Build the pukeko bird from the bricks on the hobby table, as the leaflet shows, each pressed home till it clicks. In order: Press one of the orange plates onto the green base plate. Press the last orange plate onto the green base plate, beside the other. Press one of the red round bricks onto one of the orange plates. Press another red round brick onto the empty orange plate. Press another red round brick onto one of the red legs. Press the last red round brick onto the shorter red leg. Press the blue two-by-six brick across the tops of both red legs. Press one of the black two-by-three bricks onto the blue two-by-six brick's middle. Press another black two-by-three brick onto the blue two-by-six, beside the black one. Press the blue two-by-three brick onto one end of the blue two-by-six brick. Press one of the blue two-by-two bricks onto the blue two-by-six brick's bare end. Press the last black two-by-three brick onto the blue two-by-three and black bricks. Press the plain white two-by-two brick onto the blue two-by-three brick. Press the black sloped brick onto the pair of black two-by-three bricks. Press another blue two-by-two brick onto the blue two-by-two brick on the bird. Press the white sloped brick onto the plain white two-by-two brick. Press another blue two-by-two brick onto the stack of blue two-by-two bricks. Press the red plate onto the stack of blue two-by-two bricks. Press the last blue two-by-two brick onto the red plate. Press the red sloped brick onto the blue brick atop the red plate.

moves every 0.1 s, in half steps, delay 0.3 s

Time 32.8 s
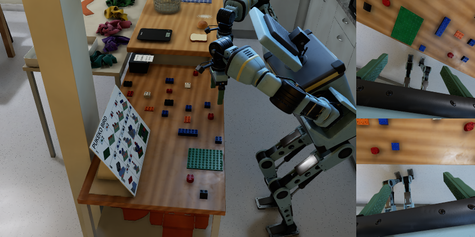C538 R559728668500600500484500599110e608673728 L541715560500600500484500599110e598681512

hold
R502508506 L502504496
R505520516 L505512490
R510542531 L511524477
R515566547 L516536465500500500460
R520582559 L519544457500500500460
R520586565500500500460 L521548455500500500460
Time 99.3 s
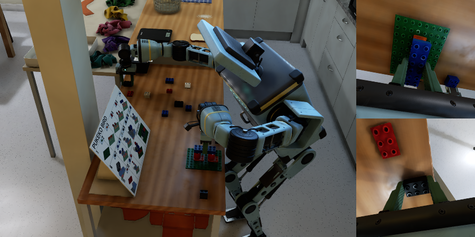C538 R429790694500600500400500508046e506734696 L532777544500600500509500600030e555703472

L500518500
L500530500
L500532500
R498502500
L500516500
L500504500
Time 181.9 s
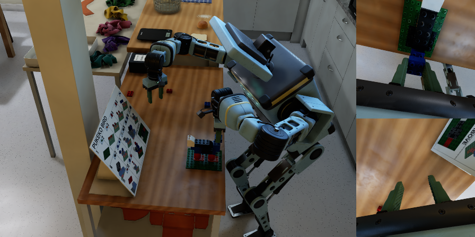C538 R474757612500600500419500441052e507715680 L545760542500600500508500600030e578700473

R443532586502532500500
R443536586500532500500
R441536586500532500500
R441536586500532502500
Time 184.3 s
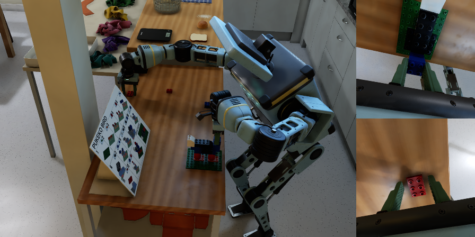C538 R434791670500600500400500508038e509731688 L544763543500600500509500600030e576702473

hold
hold
L502504500500500500500
hold
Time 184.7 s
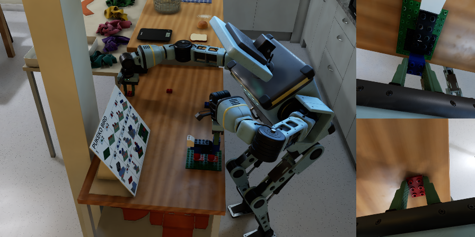C538 R434791670500600500400500508031e509731688 L543763543500600500509500600030e576702473

L502506500
L500514500500500500500
L500520500
L500520500
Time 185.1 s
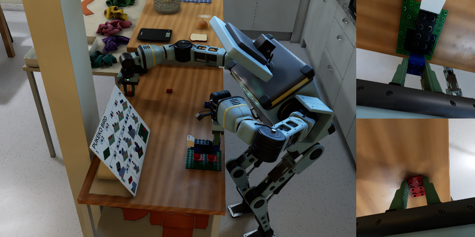C538 R434791670500600500400500508031e509731688 L543763543499600500509500600030e576702473

L500518500500500500500
L500510500
L500502500
hold
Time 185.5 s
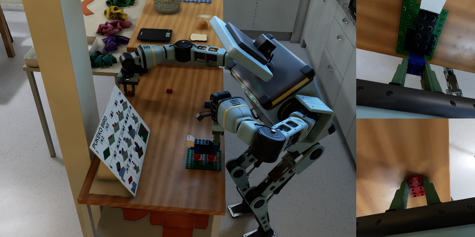C538 R435791670500600500400500508031e509731688 L543764543499600500509500600030e576703473

L500500500
hold
hold
L500500500500500500519
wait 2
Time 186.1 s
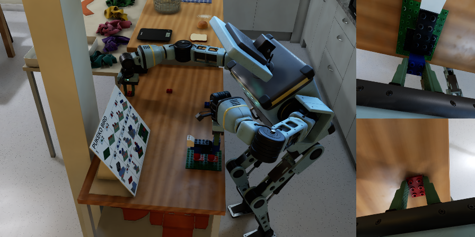C538 R434791670500600500400500508031e509731688 L543764543499600500509500600030e576703473

hold
R500490500 L500496500
R500476500 L500486500
R509458487500504500500 L502472496e510480499
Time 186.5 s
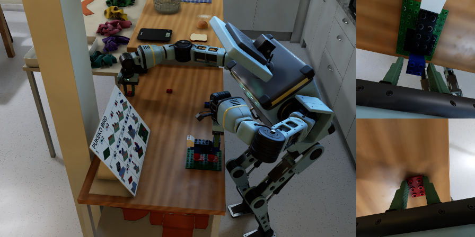C538 R434791670500600500400500508031e509731688 L543764543499600500509500600049e576703473

R528442466500510500500 L505458488
R547436445500518500500 L510458471
R560446432500524500500e518474531 L517470453
R565456424500528500500 L520480443
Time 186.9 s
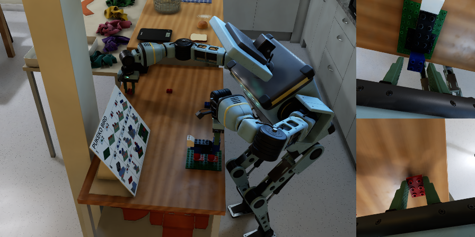C538 R436785668500600500401500510031e509729689 L544759542499600500509500600049e577701473

R567462421500530500500 L522488438
R569466419498532498500 L522492436500500500540
R569470419498530498500 L524494436
R571472417500530498500e495482490 L524496436
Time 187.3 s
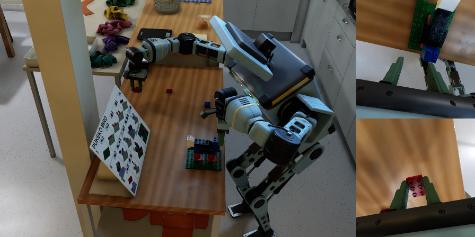C538 R449773654499600501404499528031e513723695 L547753532499600500509500600049e586700467

R571474415500530500500 L522498436
R571474417500530500500 L522498436e561516478
R571476417500530498500 L522498436e561514482
R571478417500530498500 L522498436
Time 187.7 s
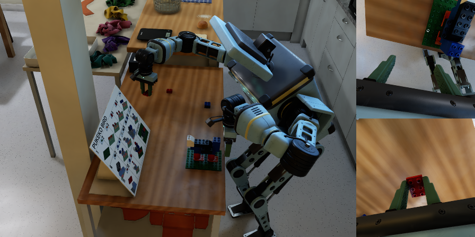C538 R464767637500600501413500549031e513721695 L552752518499600500509500600088e599704459

R571480417498530500500 L522500436500500498500
R571480417498532500500e483480453 L522502436
R571480417500532500500e482474445 L522500438
R571482417500530498500e482478437 L522500440
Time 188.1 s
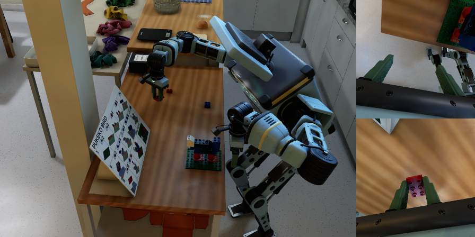C538 R481761617500600501427500569031e509717687 L558752503499600500509500600089e616709454

R571486417500530498500e484482437 L520502445
R571484415498530500500e485480427 L515500455
R573484415498530500500e489478427 L510500469
R573486417498530500500e493478422 L505502484
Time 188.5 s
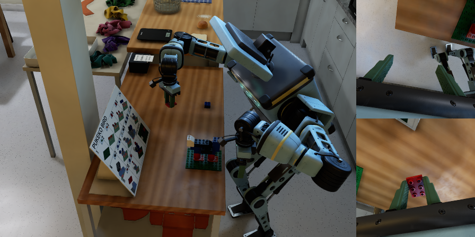C538 R494758601501600501443500582031e506713678 L562752491500600500509500600089e625713452

R571488417500530498500e498476414
R571486417500530498500
R571490417500530500500
R573488415498530500500
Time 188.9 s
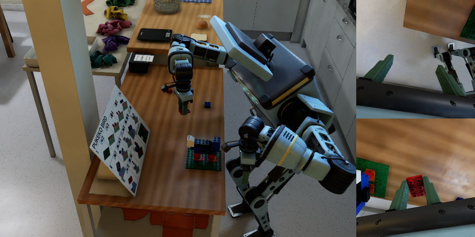C538 R512754581501600501465500594031e504707657 L564752486500600500509500600089e631715452

R573490417498530500500
R573494417498530500500e526478410
R573496417498530500500e532478412
R569500421498528498500e535488416
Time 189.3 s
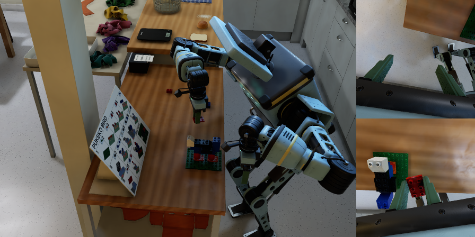C538 R526752565502600501484500599031e505704642 L564752486500600500509500600089e631716452

R561508428498522498500e535496422
R545516447498514500500e526502444
R522522474e512504473 L500500500
R506522494500502500500
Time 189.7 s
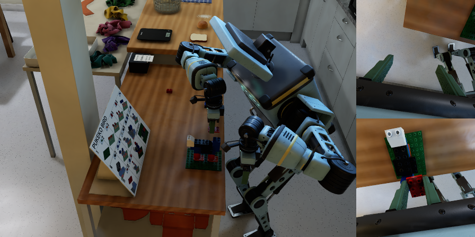C538 R541752548503600500505500600031e512700622 L564752486500600500509500600089e631715452

hold
hold
hold
R500504502500498500500
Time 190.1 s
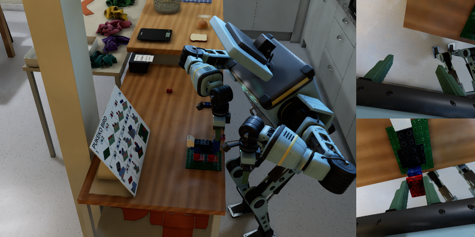C538 R545756543502600500510500600031e516701614 L564752486500600500509500600089e631715452

R500508502
R498510502
R496508502
R496506502
R496504500
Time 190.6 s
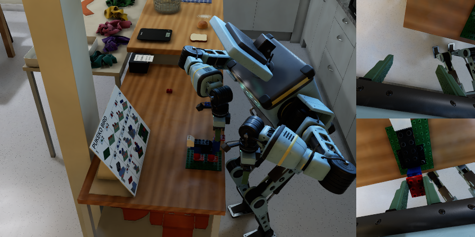C538 R545757543502600500509500600031e515701614 L564752486500600500509500600089e631715452

R496502500
R496502500
R498504500
R502506500
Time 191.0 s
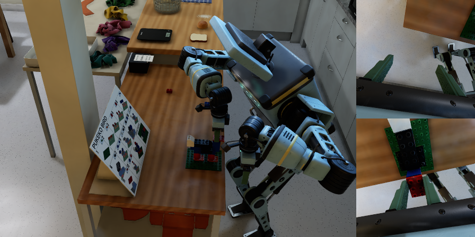C538 R544758543502600500509500600031e515702615 L564752486500600500509500600089e631715452

hold
hold
hold
R500502500
